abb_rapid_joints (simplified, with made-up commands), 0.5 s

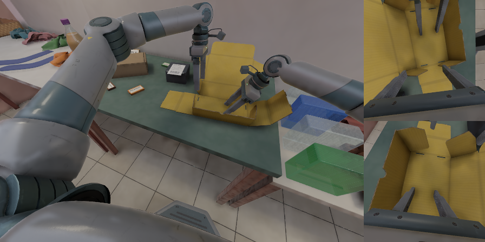R joints 86 32 -84 93 100 -72 -33, 642 -55 18, -1 43 -90, 100 3 0, 64. L joints 100 21 -93 68 108 -94 -43, 699 105 106, -12 -12 -99, -99 2 11, 120. Torso joints 586. Base. Head 17 49. Camera 126 22 464, 62 19 -76, 30 -96 0
T_ROB_R: MoveAbsJ [85.7,32.4,-84.1,92.9,100.1,-71.9,-33.1], v10, fine, tool0;
T_ROB_R: g_MoveTo 64.1;
T_ROB_L: MoveAbsJ [100.5,20.7,-93.0,67.9,108.2,-93.8,-43.1], v10, fine, tool0;
T_ROB_L: g_MoveTo 120.3;
Set_torso [586.2];
Set_base [0.0,0.0,0.0];
Set_head [17.2,49.2];

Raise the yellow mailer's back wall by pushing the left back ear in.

T_ROB_R: MoveAbsJ [84.6,32.1,-85.0,92.7,98.9,-71.0,-32.6], v30, fine, tool0;
T_ROB_R: g_MoveTo 64.2;
T_ROB_L: MoveAbsJ [100.7,23.9,-92.2,76.1,110.2,-93.9,-36.2], v80, fine, tool0;
T_ROB_L: g_MoveTo 128.0;
Set_torso [584.8];
